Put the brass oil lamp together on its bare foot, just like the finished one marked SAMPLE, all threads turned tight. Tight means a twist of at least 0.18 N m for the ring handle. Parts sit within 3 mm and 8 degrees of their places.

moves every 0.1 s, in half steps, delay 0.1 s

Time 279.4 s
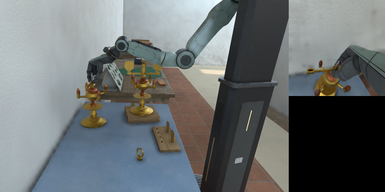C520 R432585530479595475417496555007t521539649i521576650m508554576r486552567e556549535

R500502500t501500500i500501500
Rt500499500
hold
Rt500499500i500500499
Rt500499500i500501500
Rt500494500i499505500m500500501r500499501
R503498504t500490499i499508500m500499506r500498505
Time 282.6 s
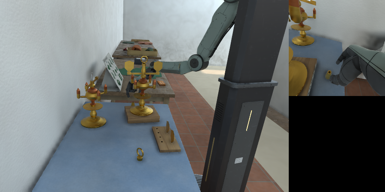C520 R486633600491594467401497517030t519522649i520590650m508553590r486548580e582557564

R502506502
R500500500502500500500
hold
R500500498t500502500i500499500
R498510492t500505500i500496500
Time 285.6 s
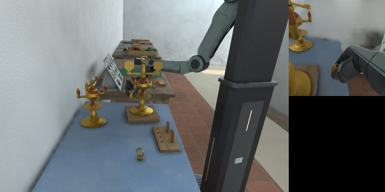C520 R481622595489592463405502532011t520535648i521577650m509554576r486551568e585559558

R483400469498528498500t502519494i503482494r500501499
R483398467498528498500i503481494
R483398469496528499500t503520494i503480493
R479400467496528499500
R474404464498528498500
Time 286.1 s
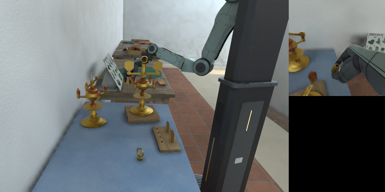C520 R476594586480592465418504557010t519536648i521577649m509554576r486552567e588561551

R466412452500530498500
R457424437500532498500
R445440428502532500500
R434458424504532499500
R427470423504532499500
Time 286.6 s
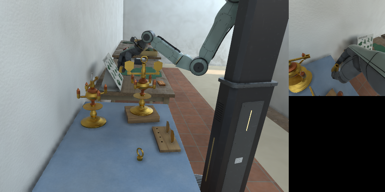C520 R463575569471592474439503579010t519536648i521576649m509554576r486552567e578559545

R427478421504534499500
R432478416506534499500
R437476411506532499500
R441474410504532499500
R441474410504534499500
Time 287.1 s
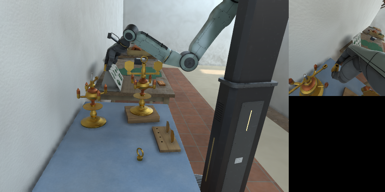C520 R444569546466593489467500595010t519536648i521576649m509554576r486552567e557549533

R447480421504530499500
R454488436504524497500
R464496452502518498500
R472502465502512500500
R486502480502506500500
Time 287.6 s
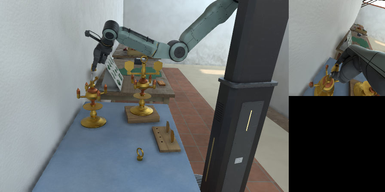C520 R432567530466594499489497599010t519536648i521576649m509554576r486552567e541535521

R496498493500502500500
hold
hold
R500506502498500502500
R500512502496500503500
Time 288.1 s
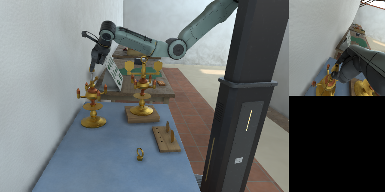C520 R432568529466594499490497599010t519536648i521576649m509554576r486552567e540534520

R500514502
R500512502
R500514500
R502518500t504520494
R502530500
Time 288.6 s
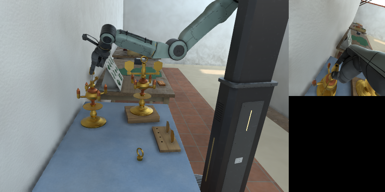C520 R432572529465594498490498599010t519536648i521576649m509554576r486552567e541535521

R500542500
R500536500
R500524502
R500512500
hold
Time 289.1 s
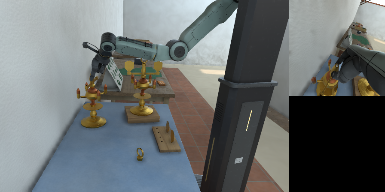C520 R432581529465594498490498599010t520536648i521576649m509554576r486552567e542536521

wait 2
R500500502t502511497i501490497
R500502502t501500500i500499500
Rt500499500i500501500
hold
Rt500500499i500501500
